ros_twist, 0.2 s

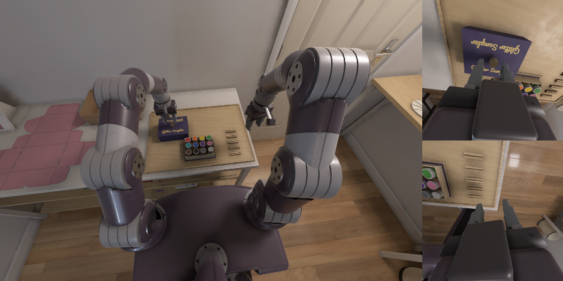R 404 -256 180, 1 1 -100, 28 -96 0, 44. L 536 132 111, 1 -1 -100, -1 -100 1, 40. Base. Camera 11 -9 746, 51 -7 -86, -13 -99 0

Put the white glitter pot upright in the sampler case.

right_twist: {linear: {x: -0.002, y: -0.001, z: 0.001}, angular: {x: 0.00, y: 0.00, z: 0.00}}
right_gripper: {position: 0.044}
left_twist: {linear: {x: 0.002, y: -0.005, z: -0.003}, angular: {x: 0.00, y: 0.00, z: 0.00}}
left_gripper: {position: 0.040}
cmd_vel: {linear: {x: 0.000, y: 0.000}, angular: {z: 0.00}}
